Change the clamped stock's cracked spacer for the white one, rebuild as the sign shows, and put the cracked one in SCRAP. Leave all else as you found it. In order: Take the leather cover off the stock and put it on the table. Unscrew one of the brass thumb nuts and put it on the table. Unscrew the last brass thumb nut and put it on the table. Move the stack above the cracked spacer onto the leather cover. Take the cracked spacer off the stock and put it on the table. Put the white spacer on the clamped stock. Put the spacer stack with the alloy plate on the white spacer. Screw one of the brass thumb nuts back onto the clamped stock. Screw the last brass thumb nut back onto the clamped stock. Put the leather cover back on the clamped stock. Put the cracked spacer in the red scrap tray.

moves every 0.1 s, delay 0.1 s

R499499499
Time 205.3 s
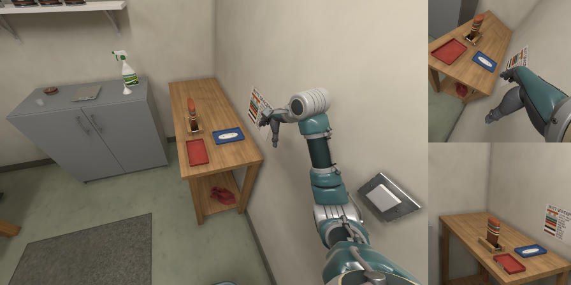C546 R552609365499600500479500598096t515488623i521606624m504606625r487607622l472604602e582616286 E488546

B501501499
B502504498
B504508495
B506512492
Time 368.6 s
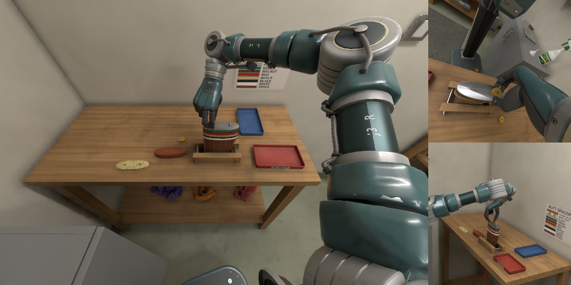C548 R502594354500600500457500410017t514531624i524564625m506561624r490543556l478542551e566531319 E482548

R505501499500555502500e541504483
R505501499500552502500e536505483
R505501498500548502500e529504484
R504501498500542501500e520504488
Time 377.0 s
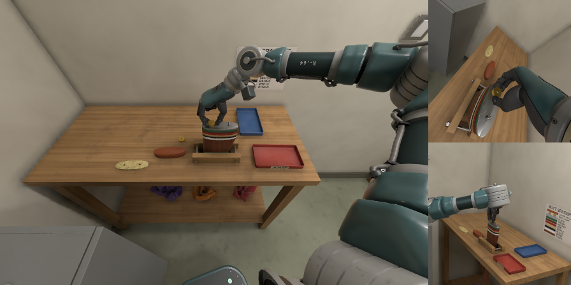C548 R502595354500600500401500511018t517531624i524565625m506563625r490543556l478542550e593531306 E482548

R501500498500516500500t500503500i500498500m500499500
R501500499500506500500t500499500i500501500m500501500
Ri500502500m500502500
R502499499501498500500t501499500i500502500m500502500
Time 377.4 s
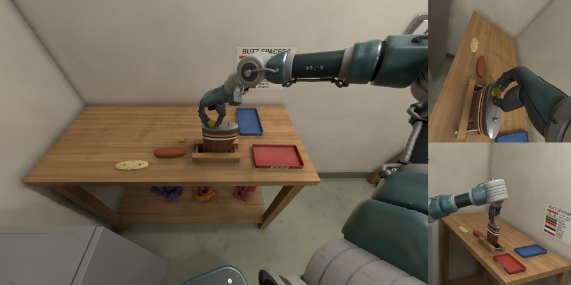C548 R502596354500600500407500536020t516530624i524565626m506563625r490543556l478542550e593526303 E482548

R502499499501489500500t501498500i500503500m500503500
R502500499500478500500t500495500i500505500m500505500r500499501l500499501
R502501500500471500500t499495500i500504500m500505500r500499502l501497503
R502501500500466499500r500498506l500499504
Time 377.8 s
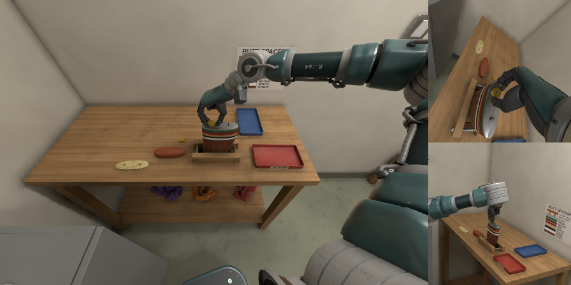C548 R502595354500600500402500521026t516527624i524569626m506567625r490543556l478542551e594530305 E482548

R501501499500461499500t499498500r500499504l501498504
R501501498500455499500r500497504l501499505
R501500499501450499500m501501500r500498503
R501500499501447500500r500499503l500500503
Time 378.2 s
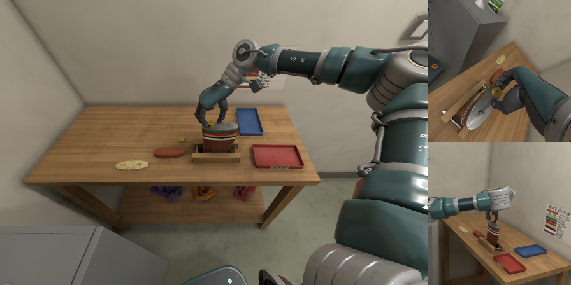C548 R502595354501600500407500464032t515523624i524571626m506570625r490540561l479539556e586537312 E482548

R501501498500446499500r500500502
R501501498501445499500r500500502l500500501e441502522
R501500498501444499500r500500502l500500501
R502500498501444498500r500501501
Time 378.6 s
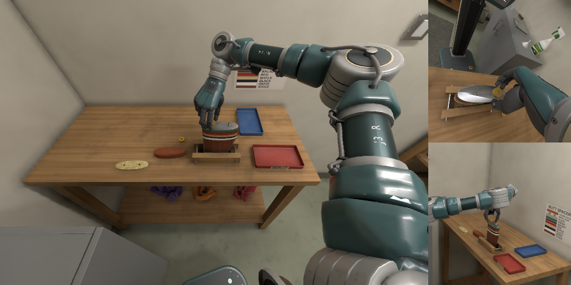C548 R502594354499600500460500408033t515523624i524571626m507571625r490539564l478539559e568539321 E482548

R502501498501444498500r500501501e449493507
R502500499502444498500e453480501
R502499499502444499500e461479498
R502500499502444499500e470480496
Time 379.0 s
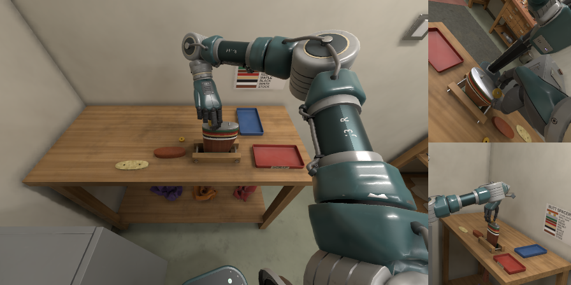C548 R502594354499600500549500413033t515523624i524571626m507571625r490540566l478539559e549531322 E482548

R502501499501444499500
R502500499501444499500e490487496
R502501499501444499500
R502500499502444499500
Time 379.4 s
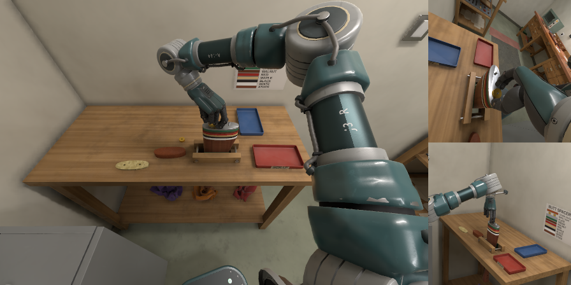C548 R502594354500600500594500466033t515523624i524571626m507571625r490540566l478539559e548526321 E482548

R501501499501444500500
R501501499501444500500
R501501499501445499500
R501500498501445499500
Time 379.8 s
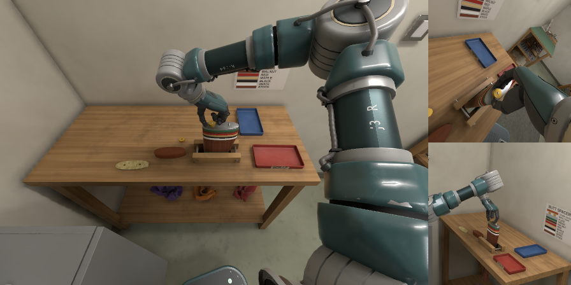C548 R502595354500600500588500547033t515523624i524571626m507571625r490540566l478539559e558522318 E482548

R501500498501445500500
R502500499501445500500
R503500499501447500500
R503501499502449500500e539516485
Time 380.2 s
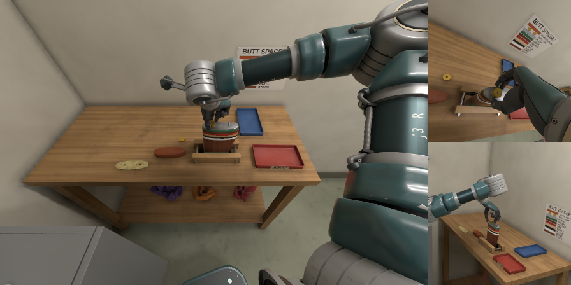C548 R502595354500600499517500599033t515523624i524571626m507571625r490540566l478539559e582526311 E482548

R502501500502453500500
R502500501501458500500
R502500501500464500500
R503501501501469500500t500502500i500496500m500498500
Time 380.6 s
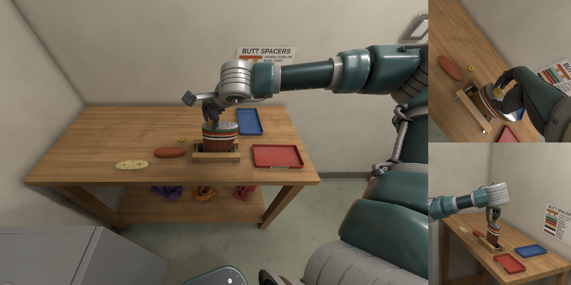C548 R502595354501600500458500591033t515523624i524571626m507571625r490540566l478539559e592530306 E482548

R502501500501473500500t500504500i500494500m500495500
R502501500500476500500t500504500i500494500
R502500500500485501500t500504500i500494500m500495500
Rt500504500m500495500
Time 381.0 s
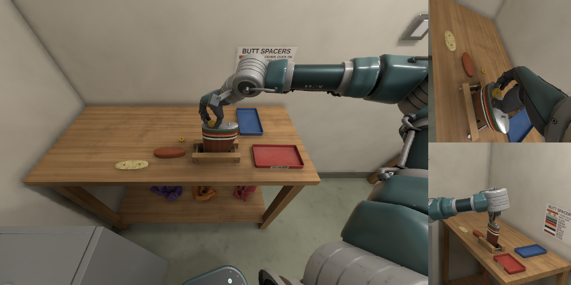C548 R502595354500600500425500566025t515526624i524566626m507567625r490540566l478539559e597535304 E482548

hold
Ri499497499m499500500
R502501499500502500500t500506498i499495498m499499499r500500498l501501498
R502501499500510500500t500509497i499494498m500497498r500500497
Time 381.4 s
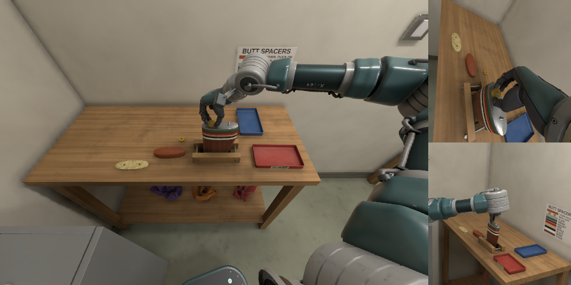C548 R502595354499600500422499562021t515528625i524564626m506564625r490540566l478539559e598536303 E482548

R501501498500520500500l501501497e487489507
R501501498499526500500t501508498i499492498m500496499r500500497
R501501499499530500500r500500497l500500498
R501501499499534501500t503508498r500500497l500500498
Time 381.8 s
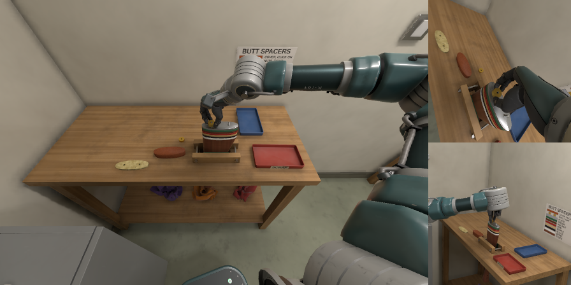C548 R502596354500600500439500580018t514530623i525563625m506563624r490540563l479540556e596533304 E482548

R501501498499539501500t503509498r500500497l500500498e467483517
R501502498499545501500t504511498i498493498m500496499r500500497l500501498
R500502499499550500500t504512497i498492498l500501498
R500502499498553501500m500495498r500501498l500501498e442485522
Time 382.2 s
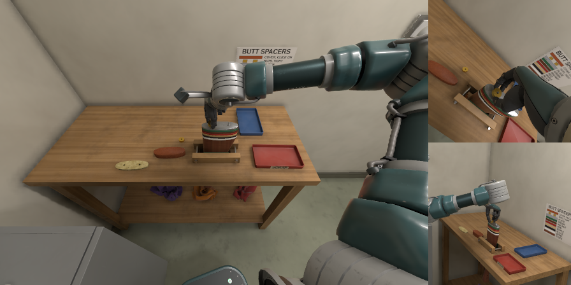C548 R502596354500600500492500600017t514530624i525563625m506562625r490540559l479540554e585527309 E482548

R501502499498555501500t504513496l500501498
R501502499498556500500m500496498
R501502499498556500500t504512497r499501499
R501502500498556501500e452506513
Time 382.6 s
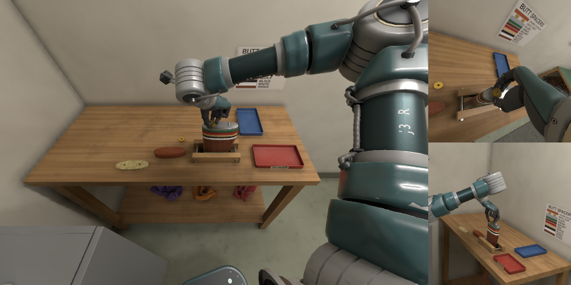C548 R502595354500600500573500569017t514530624i524562626m506562624r491541557l478542551e561522318 E482548

R501502500499556501500t504513497r499501499
R501502499499556501500e460508508
R502502500498556501500e465507506
R502501500498556502500
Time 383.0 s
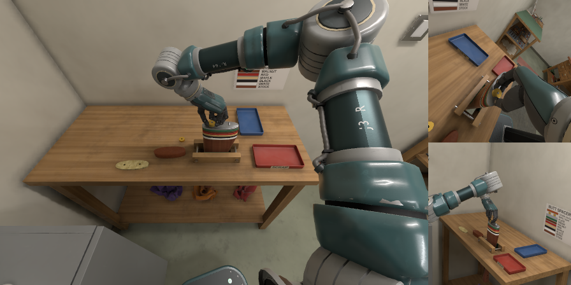C548 R502594354500600501600499504017t514529624i524562625m506562624r490542556l478542551e550523320 E482548

R502501500499556502500t505512497m500497499r500501499
R502501500499557502500t505511497i498494498m500497499e489517507
R502501500499557502500t506510497m500498499
R502501500499557502500t506509497r500501500
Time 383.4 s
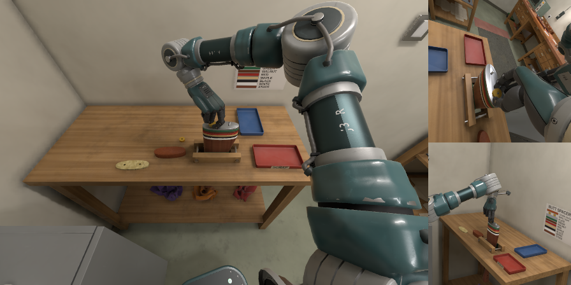C548 R502594354501600500564500423017t514530624i524562626m506562624r490542556l478542551e547528322 E482548

R503501500499556502500
R503501500500556502500t505512497i499492498m500495499
R502501500500557502500t504513497
R502501500500557502500m500494498
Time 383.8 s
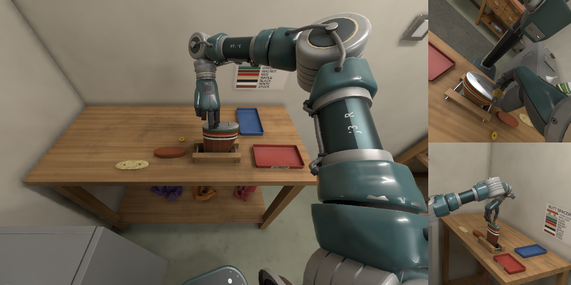C548 R502594354501600500499500400018t515530624i524562625m506563625r490543556l478542551e556530321 E482548

R502501500500557503500
R502501501500556503500e543505486
R502501501500552503500t505511497i498493498
R502501501500534502500e522504491
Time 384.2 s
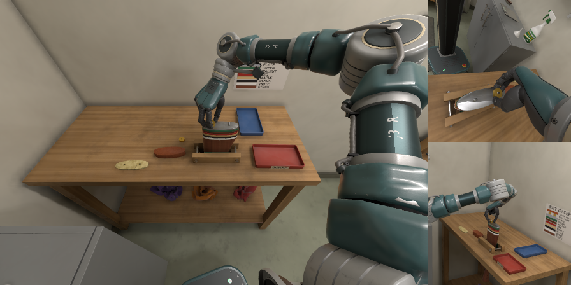C548 R502595354501600500421501439017t514530624i525562626m506564625r490543556l478542551e579530314 E482548

Rt506510498m500494498
Rt504509498i498493498
Rt500508498
R502501502501504501500t499507498i498494498
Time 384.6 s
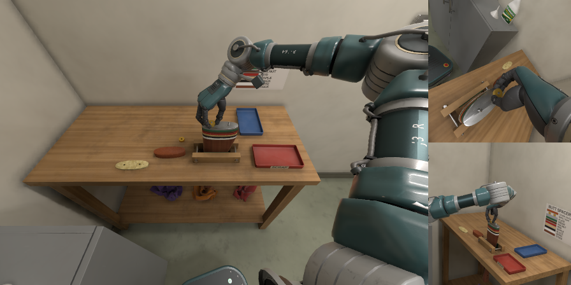C548 R502595353501600499410500456016t519532624i524561626m506564625r490543556l478542551e582531313 E482548

R502501502501521501500t498506498e509504496
R502501502501538502500i498495498m500494498e521505489
R502501502501542502500e520501487
R502500502501538502500t502510497i499495498m499493497e513497490
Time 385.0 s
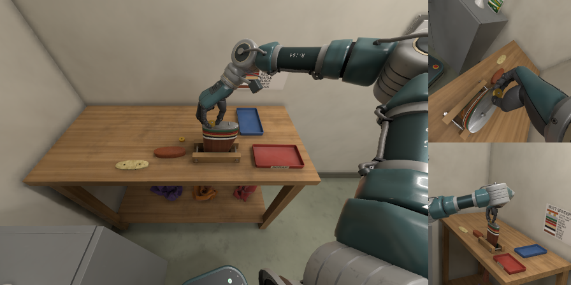C548 R502595353501600499402501482017t516531624i524561625m507564625r490543556l478542551e588531309 E482548

R502500503501533502500t503511496i499494498m499490496
R502500503501528502500t504512497
R502500502501518502500i499495499
hold
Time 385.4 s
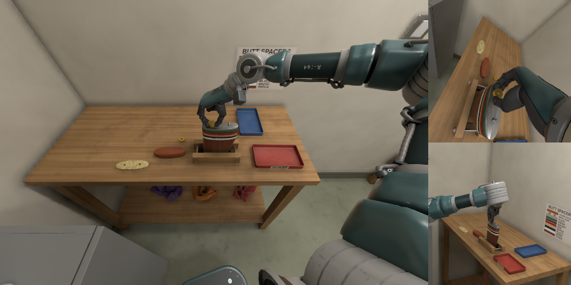C548 R502596354501600499406501533017t515531624i524561625m506564625r490543556l478542551e593526303 E482548

hold
hold
Rt502506498i499497499m500496498
R502500502501501500500t499500500i499500500m500499500
Rt500499500i500501500m500501500
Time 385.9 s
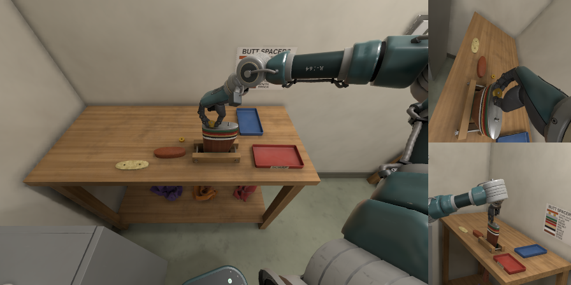C548 R502596354500600499407500536017t515531624i525561625m506565625r490543556l478542551e593526303 E482548

R502499501501499501500t500498500i500502500m500502500
R502499501501491501500t500498500i500502500m500502500
R502499501501481500500t500497500i500502500m500503500
R502500501500474500500t500495500i499508499m500504500r500498503l501498502
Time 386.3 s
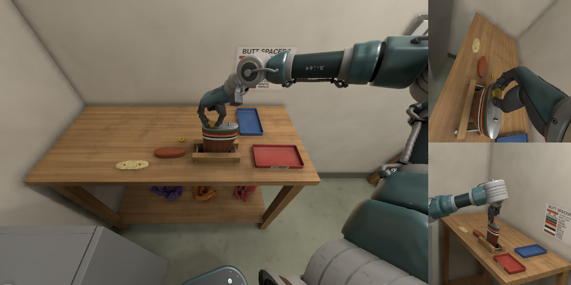C548 R502596354501600500404500527023t514528624i525565626m506567625r490543556l478542551e593529305 E482548

R502500500500471500500i499508499r500497504l501498503
R501500499500467500500t501497500i498507499r500498507l501498506
R501500499501462500500i499501500
R501500499501457499500r500500504
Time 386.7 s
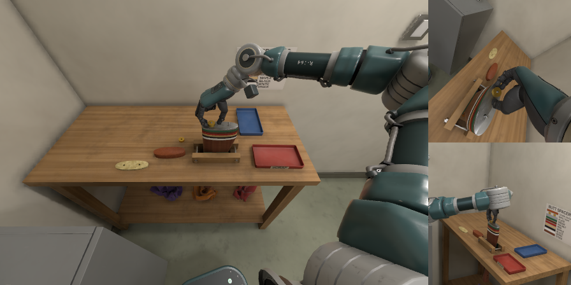C548 R502595354500600500401500488033t514524624i524572625m506570625r490540560l479540555e590535309 E482548

R501500499500454499500r500500502l500500502
R500501499500451499500r500500502l500500502
R501501498500450499500r500500502
R501500498501450499500
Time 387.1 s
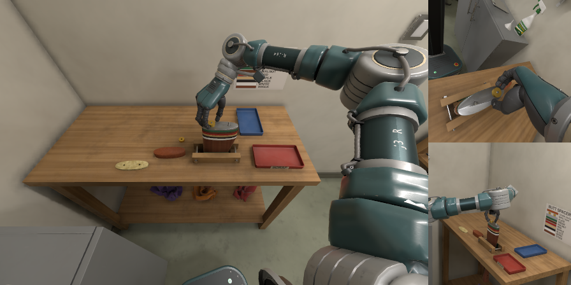C548 R502595354500600500430500429033t515523624i524571625m506571625r490540565l479539558e577539318 E482548

R502500498501450499500e447502516
R502501498501449499500
R502501499501449499500e451494508
R502501499502449498500e454484503
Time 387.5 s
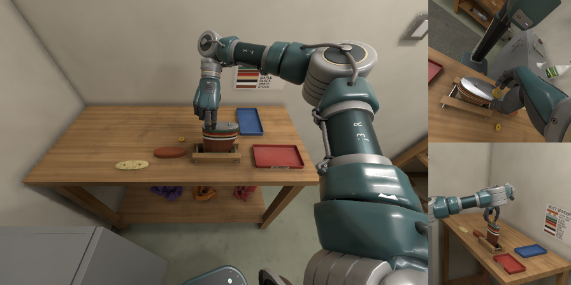C548 R502594353499600500496500400033t515523624i524571625m506571625r490540566l479539559e560539323 E482548

R502500499502449498500t500501501i500498501m500497500e460481499
R502501498502449499500t500503501i500496501m500495500e466480497
R502501499501453499500t500504500i500495500m500495500
R502502500501470499500t500506500i500493500m500495500
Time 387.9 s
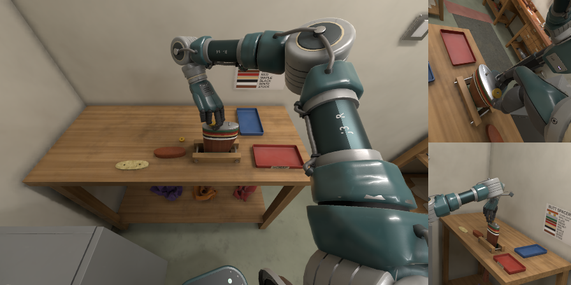C548 R502594353500600500565500424030t515524625i523570626m506568625r490540566l479539559e548530322 E482548

R502502500500489500500t500502500i500498500m500499500
R502501499t500506499i500497499m500498499r500500499l500500499
Rt501510497i500496498m500497498r500500497l500500497
R501501499500504500500t501514496i499494498m500495498l501500497
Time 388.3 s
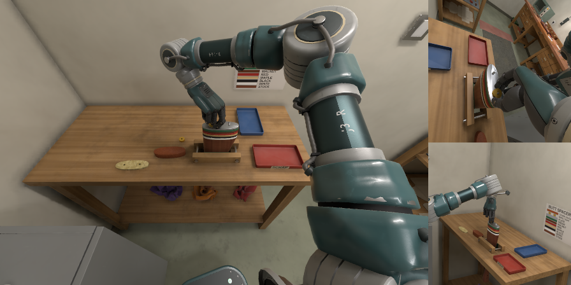C548 R502594354500600500583500444022t515528625i523565626m506564625r490540566l479539559e547528322 E482548

R502501498500520500500r500500497e489506503
R503500498500537501500t501513496i499494498m500494498r500500497l501501498
R503500498499546501500i499495499l501500498
R502500498499548501500t503510497i499496499m499494498r500500497l500500498
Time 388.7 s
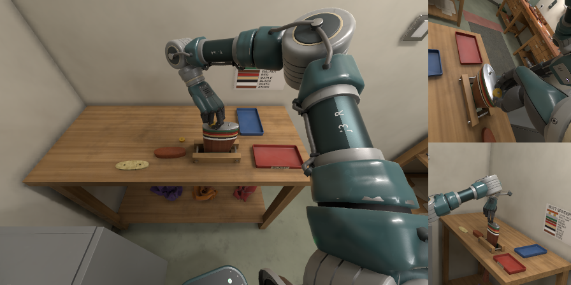C548 R502595354500600500564500423018t514530624i523562624m507564625r490540562l479540556e548529322 E482548

R501500498500548501500t506512497m499493498r500500497l500500498
R502500499500548501500t507512497i499495499l500500498e516505499
R504500500499548501500t508512497i499494498r500501497l500501498
R504500500500548501500t509512497
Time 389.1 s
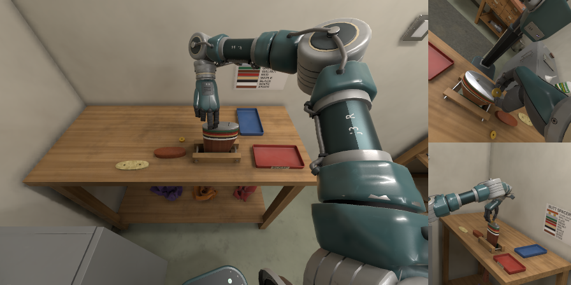C548 R502595353500600500500500400017t510531623i524563625m506562624r490540559l479540553e556531322 E482548

R504500499500548501500
R505501499500548501500t513511498i498492498r499501499l500501499
R506500498500548501500e535502488
R504500498500544501500e531504488
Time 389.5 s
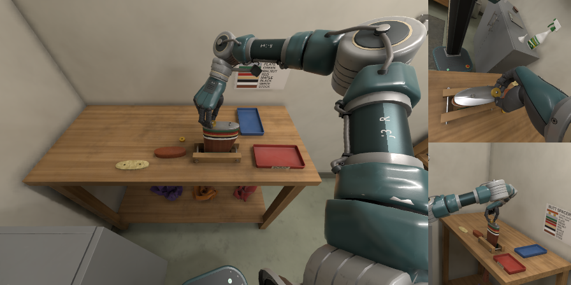C548 R502595354500600500429500430017t512531624i524563625m506562625r490541557l478541551e577530315 E482548

R503501499500528501500r500502499e516505494
Rt504512496i499494498m500492497
hold
Rt502511496
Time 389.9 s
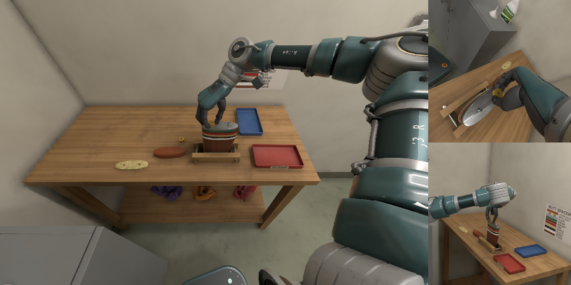C548 R502595354500600499410500457017t517531624i524562625m506565625r490543556l478541551e583531313 E482548

R502501500501503500500
R502501500501520500500e507500496
R502501500501536501500e519502489
R502500500501541501500e519500487
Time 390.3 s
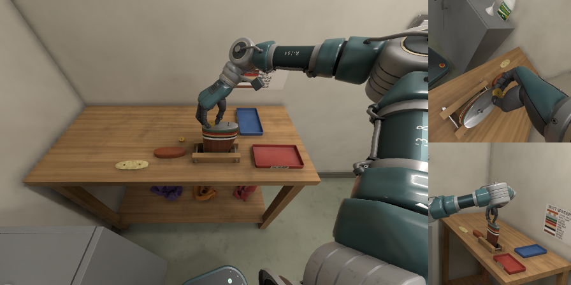C548 R502595353500600499405500467017t517531624i524562625m506564625r490543556l478541551e585531311 E482548

R501500501501538501500
R501500499500533501500
R501500498500527501500
R501500498500516501500
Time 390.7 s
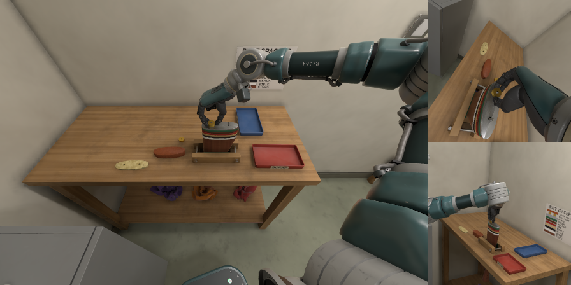C548 R502595354500600500402500522018t514530624i524563625m506563625r490543556l478541551e593527304 E482548

hold
R502500499500502500500
hold
hold
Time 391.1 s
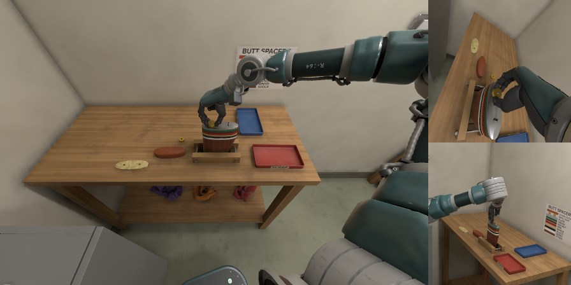C548 R502595354500600500407500536017t515530624i524563625m506563625r490543556l478541551e592523302 E482548

Rt503509498i499495499m500495498
Rt501503499i500498499m500498499
Rt500499500i500501500m500501500
Rt500499500m500501500
Rt500498500i499502500m500502500
Rt500498500i500502500m500502500
Rt500494500i500506500m500507500r500499501l500499501
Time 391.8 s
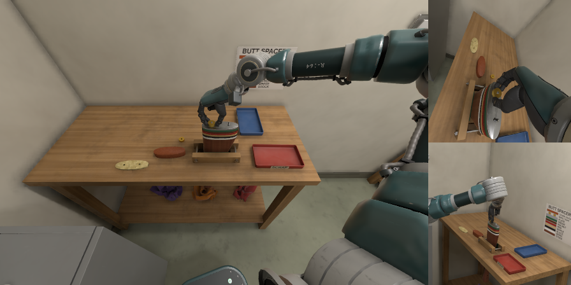C548 R502595354500600500407500536022t515528624i524565625m506565625r490543556l478541551e592523302 E482548

Ri500508500r500499502l501498503
Ri499506500m500505500r500498506l501498505
Rt500498500r500499504l500499503
R501499499500498500500r500499507l500500502
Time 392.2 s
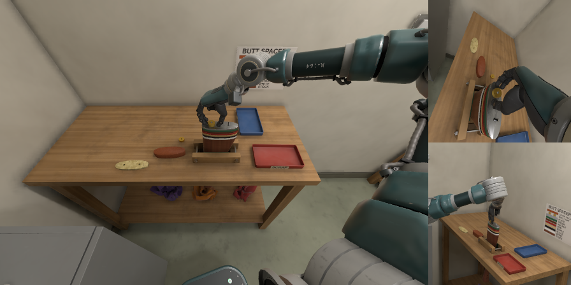C548 R502595354500600500407500536034t515523624i524572625m506572625r490541560l479539555e592523302 E482548

R502493499501491500500r500499505l500500502
R502487500501481500500r500499503
R502487500500468499500r500500502
R501490500500457498500r500500501l500500502
